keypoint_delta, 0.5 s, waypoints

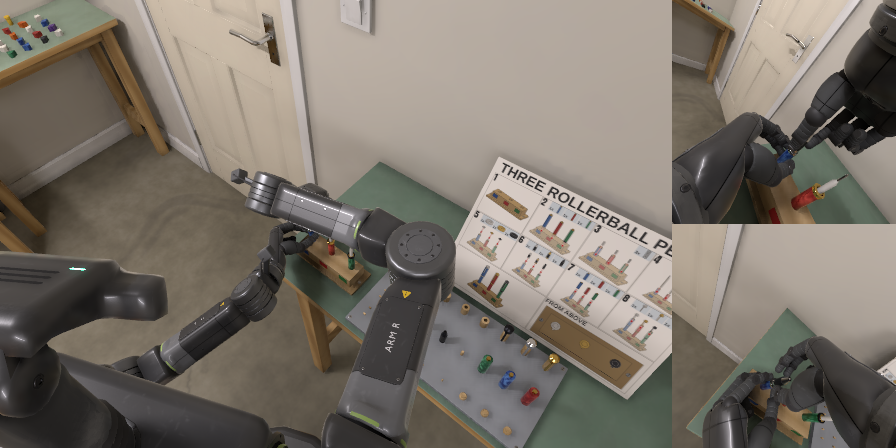R -97 767 601, 0 100 -1, 59 0 81, 19, tips 15 30 124, 24 63 126, 6 64 125, -10 39 63, -21 40 58. L -99 809 599, 80 30 52, 55 0 -83, 10, tips 15 -33 124, 23 -57 125, 6 -59 125, -10 -43 56, -22 -42 51. Base. Camera 868, -4 79 61, 100 5 0

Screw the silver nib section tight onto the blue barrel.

R501500499534500501464500502t500500500i500500500m500500500r500501503l500500500 L500500500495500508506500491t500492498i499504498m499507497r500500500l500500500 B500500500
